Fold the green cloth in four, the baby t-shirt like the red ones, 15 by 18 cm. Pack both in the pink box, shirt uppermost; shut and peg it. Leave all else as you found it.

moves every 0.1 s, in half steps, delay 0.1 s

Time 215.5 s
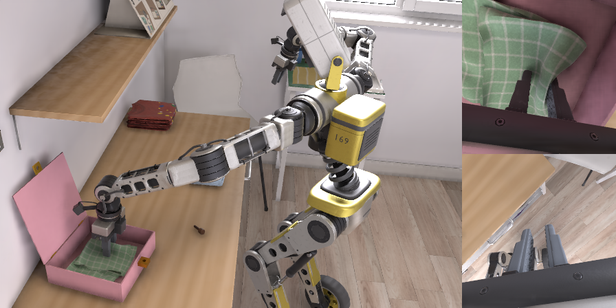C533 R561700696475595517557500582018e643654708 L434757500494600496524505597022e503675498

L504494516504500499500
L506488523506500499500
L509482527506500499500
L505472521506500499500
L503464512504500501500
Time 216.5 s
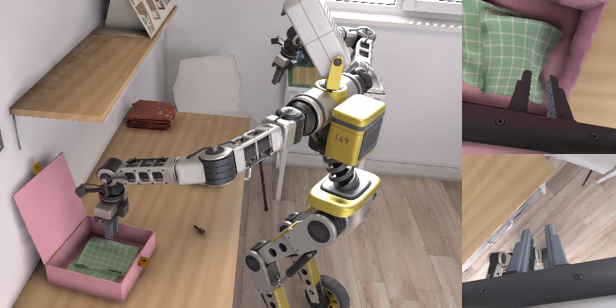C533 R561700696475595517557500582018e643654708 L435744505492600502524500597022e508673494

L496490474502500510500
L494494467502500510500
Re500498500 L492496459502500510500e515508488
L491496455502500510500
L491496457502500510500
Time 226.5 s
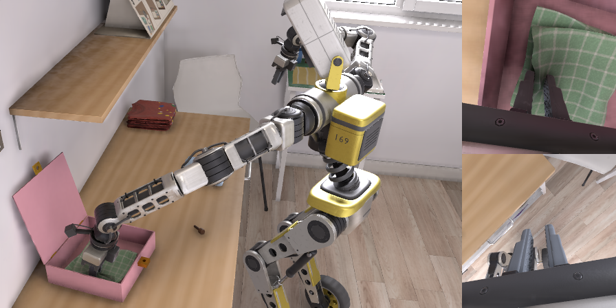C533 R561700696475595517557500582018e643654708 L429757477475597506524500597015e505676496

L500504485500500502500
L507504478
L514500474
L514494480500498500500
L512488491
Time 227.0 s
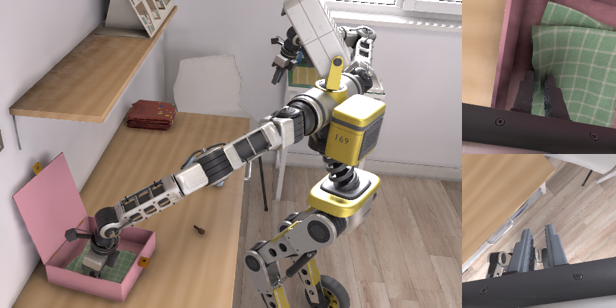C533 R561700696475595517557500582018e643654708 L430757473474596506524500597015e506676496

L510474498
L506462500
L505460503
L505464505
L508466506
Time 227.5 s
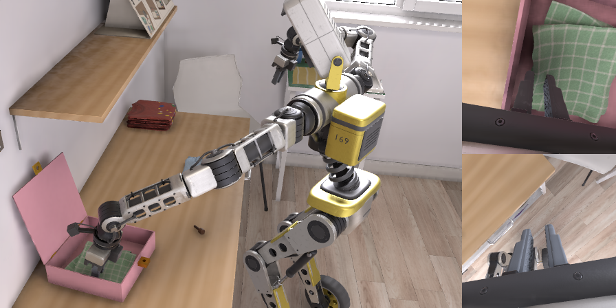C533 R561700696475595517557500582018e643654708 L433750472474596506524500597015e512674491

L509468510501500498500
L509472518
L510474522
L511472526
L511474528
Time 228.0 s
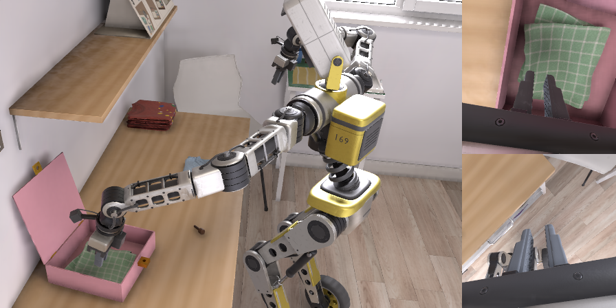C533 R561700696475595517557500582018e643654708 L435741476475597506524500597015e517672487

L512478530500500498500
L511482528
L508486523
L506492515
L502496508
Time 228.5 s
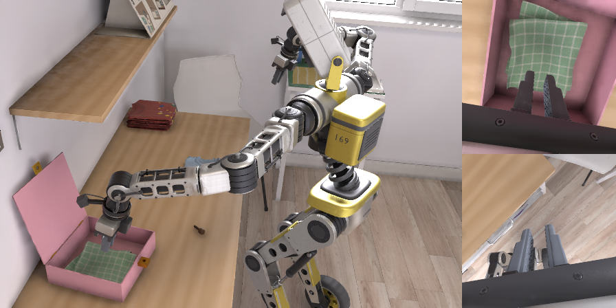C533 R561700696475595517557500582018e643654708 L438736483476597506524500597015e522671484

hold
hold
L496504509499500496540
L492510518499500494540
L485518529498502490530
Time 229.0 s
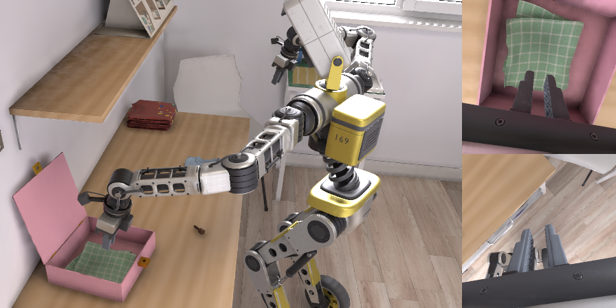C533 R561700696475595517557500582018e643654708 L438735484477597506524500597029e522671484

L482524535497502488500
L481530538497500486500
L484534533496500484500
L487536528496500484500
L487536522496500484500
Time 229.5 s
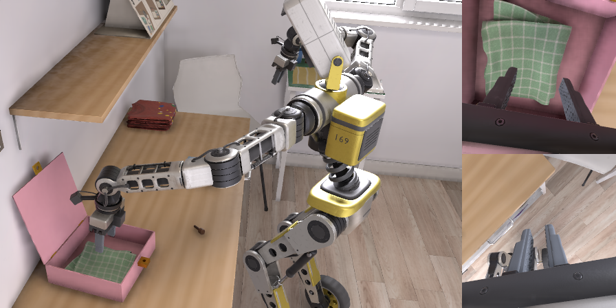C533 R561700696475595517557500582018e643654708 L433742493488599503524500597059e511673492

L491540515495500489500
L494542510498500492500
L497542505499500496500
L495540503
L496532501
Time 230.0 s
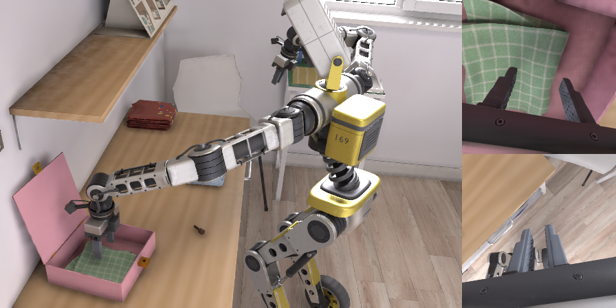C533 R561700696475595517557500582018e643654708 L431753497498600501524500597059e501676501

L498522500
L500512500
hold
hold
hold
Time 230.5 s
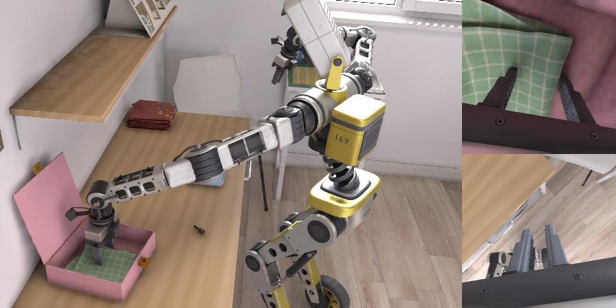C533 R561700696475595517557500582018e643654708 L431758497497600501524500597059e500678503

hold
L500502500
L500504500
hold
L500504500
L500506500
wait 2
L500506500500500500497
hold
L500506500502500500497
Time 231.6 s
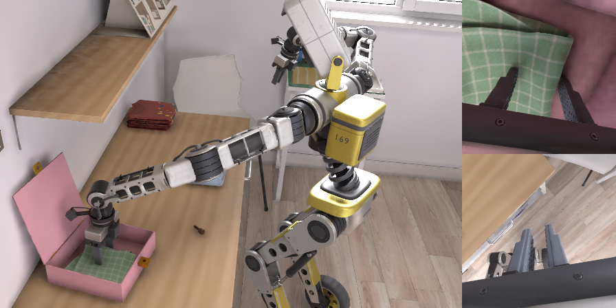C533 R561700696475595517557500582018e643654708 L431759497497600500524501597056e500678503

hold
L501504504502502500497
hold
L501506504502500500497
hold
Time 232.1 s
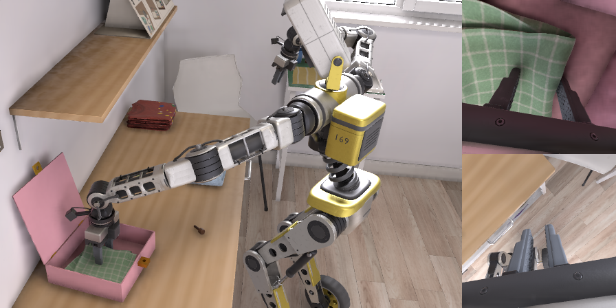C533 R561700696475595517557500582018e643654708 L431759497497600500524501597048e500678503

L501506504501500498497
hold
L501506504502500500497
hold
L501506504502502500497
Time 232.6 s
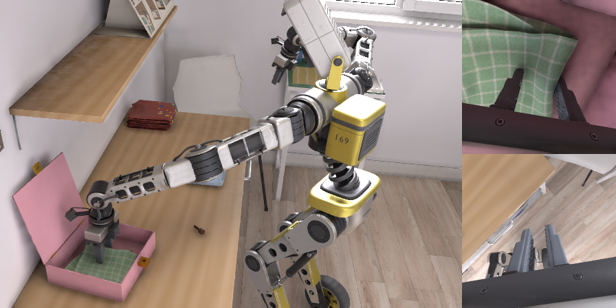C533 R561700696475595517557500582018e643654708 L431759497497600500524501597043e499678503

hold
L501506504502500500497
hold
L501506504502500500497
hold
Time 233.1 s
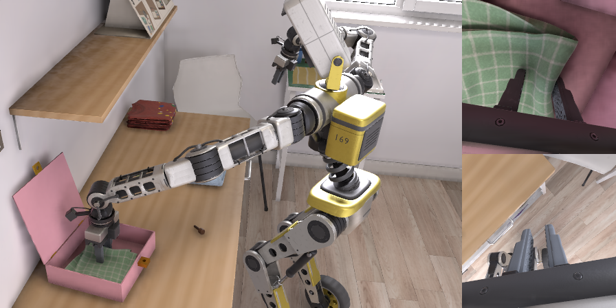C533 R561700696475595517557500582018e643654708 L431759497497600500524501597035e500678503

L501506504501500498497
hold
L501506504502500500497
hold
L501506504502502500497
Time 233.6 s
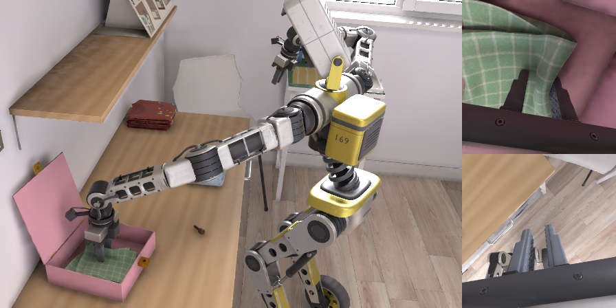C533 R561700696475595517557500582018e643654708 L431759497497600500524501597030e499678503

hold
L501504504502500500497
L501506504
L501506504502500500497
hold
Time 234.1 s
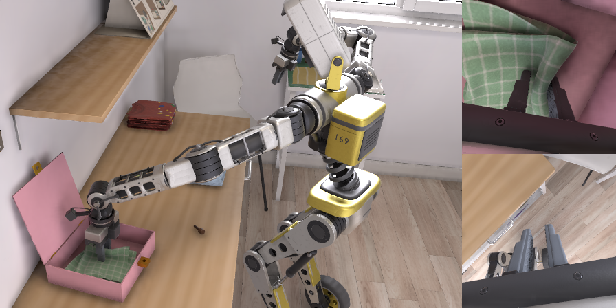C533 R561700696475595517557500582018e643654708 L431759497497600500524501597022e500678503

L501506504502500500497
hold
L500506502500500500497
hold
L500506502501500498497
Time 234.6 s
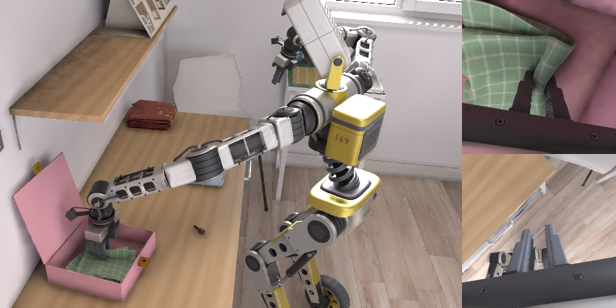C533 R561700696475595517557500582018e643654708 L431759497497600500524501597017e500678503

hold
L500508502500502500497
L501506504
L501506504502500500497
hold
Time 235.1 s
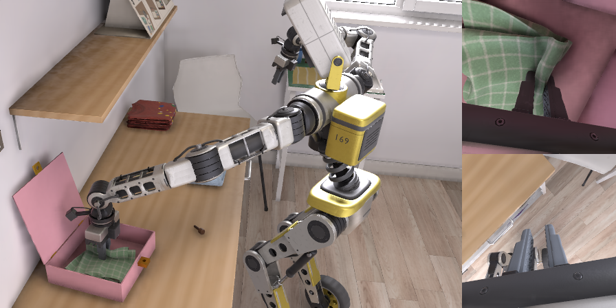C533 R561700696475595517557500582018e643654708 L431759497497600500525501597012e500678503

L500506502
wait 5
L500508502
hold
hold
L500508502500500500496
hold
hold
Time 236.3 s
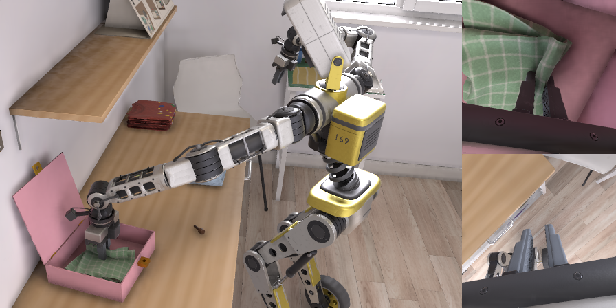C533 R561700696475595517557501582018e643654708 L431759497497600500524501597011e500678503

hold
hold
L500494500498500499500
L500484498
L497468495494502501497
L498454490490502502497
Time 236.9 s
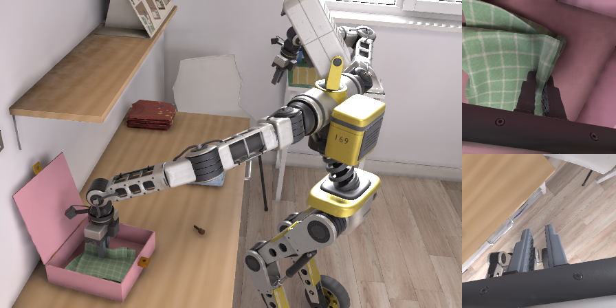C533 R561700696475595517557500582018e643654708 L431756496497600498524502597010e500678502

L496446483485500506500
L494444477482500509500
L493444473482502511500
L495444470480502511500
L496444468478502512500
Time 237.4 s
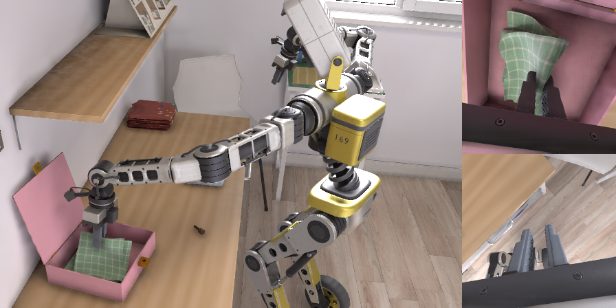C533 R561700696475595517557500582018e643654708 L429742491490598484525518595010e505674497

L494442468479502514500
L494440468477504516500
L496440468475504517500
L496444466475504517500
L495450464477504516500
